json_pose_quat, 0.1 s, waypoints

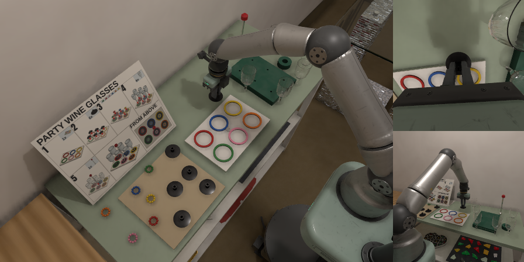R 653 -38 73, 0 0 -100, -5 -100 0, 12. Camera 232 568 976, 35 -40 -85, -76 -65 -1
{"arm": {"position": [0.653, -0.038, 0.073], "rotation": [0.001, 1.000, -0.024, 0.002], "gripper": 0.012}}

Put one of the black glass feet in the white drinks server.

{"arm": {"position": [0.583, -0.060, 0.065], "rotation": [0.000, 0.998, -0.057, 0.002], "gripper": 0.007}}
